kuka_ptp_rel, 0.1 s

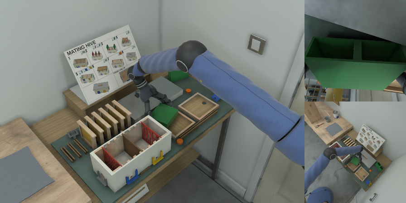R joints -43 119 -63 63 31 81 -83, 216 -1023 62, -30 50 -81, -86 -51 1, 143, tips 0 -84 177, 15 82 178, -15 82 178. Torso joints 624. Base. Camera 818 -18 1189, -36 -65 -66, -87 49 -1

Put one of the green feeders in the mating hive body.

GRIP(140.3)
SET_thumb({thumb_x 0.0, thumb_y 4.5, thumb_z 0.0})
SET_index({index_x 0.0, index_y -4.7, index_z 0.0})
SET_middle({middle_x 0.0, middle_y -3.6, middle_z -0.2})
